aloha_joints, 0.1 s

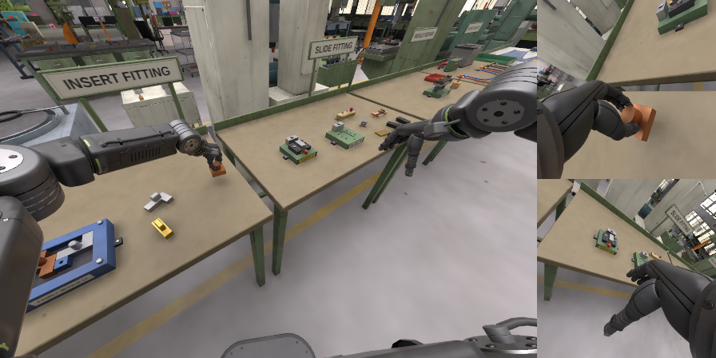R joints 11 107 4 123 91 -62 37, 442 -359 239, 0 0 -100, 100 0 0, 81, tips 13 -10 103, 18 89 104, 3 90 105, -11 90 102, -24 88 86. L joints 99 29 -111 75 79 -43 38, 670 120 80, 0 0 -100, -95 30 0, 24, tips 12 -21 104, 20 -58 106, 5 -57 105, -8 -36 47, -18 -35 43. Torso joints 683. Base. Camera 137 -12 507, 71 -9 -70, -12 -99 0
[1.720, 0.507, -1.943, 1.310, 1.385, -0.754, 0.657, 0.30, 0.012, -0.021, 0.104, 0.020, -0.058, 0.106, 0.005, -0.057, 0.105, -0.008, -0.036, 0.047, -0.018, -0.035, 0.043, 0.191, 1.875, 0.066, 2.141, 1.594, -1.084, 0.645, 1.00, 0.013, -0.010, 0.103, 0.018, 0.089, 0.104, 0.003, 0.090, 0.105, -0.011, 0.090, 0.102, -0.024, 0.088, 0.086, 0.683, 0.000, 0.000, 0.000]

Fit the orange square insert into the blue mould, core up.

[1.802, 0.692, -1.944, 1.532, 1.354, -0.803, 0.689, 0.11, 0.015, -0.045, 0.096, 0.019, -0.045, 0.102, 0.005, -0.048, 0.101, -0.008, -0.036, 0.047, -0.018, -0.034, 0.043, 0.192, 1.875, 0.065, 2.142, 1.592, -1.084, 0.646, 1.00, 0.013, -0.010, 0.103, 0.018, 0.089, 0.104, 0.003, 0.090, 0.105, -0.011, 0.090, 0.102, -0.024, 0.088, 0.086, 0.684, 0.000, 0.000, 0.000]
